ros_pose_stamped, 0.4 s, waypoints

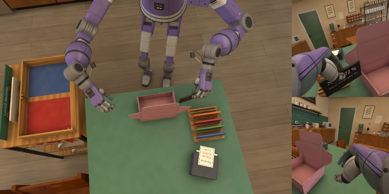R 605 -126 1014, -5 54 -84, 84 48 26, 30, tips 15 24 125, 21 69 125, 4 69 125, -12 70 122. L 475 259 986, 34 -27 -90, -91 -33 -25, 3, tips 16 -36 124, 21 -56 124, 4 -52 125, -12 -49 121. Base. Camera 888 125 2005, -33 -9 -94, -20 98 -2
right_pose: {position: {x: 0.6045, y: -0.1261, z: 1.0138}, orientation: {x: -0.453, y: -0.845, z: -0.236, w: 0.157}}
right_gripper: {position: 0.0299}
right_thumb: {thumb_x: 0.0147, thumb_y: 0.0243, thumb_z: 0.1245}
right_index: {index_x: 0.0209, index_y: 0.0692, index_z: 0.1254}
right_middle: {middle_x: 0.0041, middle_y: 0.0691, middle_z: 0.1253}
right_ring: {ring_x: -0.0124, ring_y: 0.0699, ring_z: 0.1217}
left_pose: {position: {x: 0.4751, y: 0.2590, z: 0.9863}, orientation: {x: 0.786, y: -0.577, z: 0.223, w: 0.005}}
left_gripper: {position: 0.0033}
left_thumb: {thumb_x: 0.0160, thumb_y: -0.0359, thumb_z: 0.1241}
left_index: {index_x: 0.0208, index_y: -0.0565, index_z: 0.1243}
left_middle: {middle_x: 0.0045, middle_y: -0.0519, middle_z: 0.1247}
left_ring: {ring_x: -0.0125, ring_y: -0.0494, ring_z: 0.1206}
base: {forward: 0.0000, left: 0.0000, turn_left: 0.000}

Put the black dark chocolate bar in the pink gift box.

right_pose: {position: {x: 0.6044, y: -0.1260, z: 1.0140}, orientation: {x: -0.452, y: -0.845, z: -0.236, w: 0.157}}
right_gripper: {position: 0.0295}
right_thumb: {thumb_x: 0.0147, thumb_y: 0.0240, thumb_z: 0.1243}
right_index: {index_x: 0.0209, index_y: 0.0689, index_z: 0.1256}
right_middle: {middle_x: 0.0041, middle_y: 0.0683, middle_z: 0.1248}
right_ring: {ring_x: -0.0124, ring_y: 0.0700, ring_z: 0.1217}
left_pose: {position: {x: 0.5062, y: 0.0975, z: 0.9888}, orientation: {x: 0.776, y: -0.605, z: 0.164, w: 0.074}}
left_gripper: {position: 0.0000}
left_thumb: {thumb_x: 0.0157, thumb_y: -0.0499, thumb_z: 0.1194}
left_index: {index_x: 0.0202, index_y: -0.0511, index_z: 0.1224}
left_middle: {middle_x: 0.0048, middle_y: -0.0463, middle_z: 0.1221}
left_ring: {ring_x: -0.0121, ring_y: -0.0493, ring_z: 0.1206}
base: {forward: 0.0000, left: 0.0002, turn_left: 0.000}
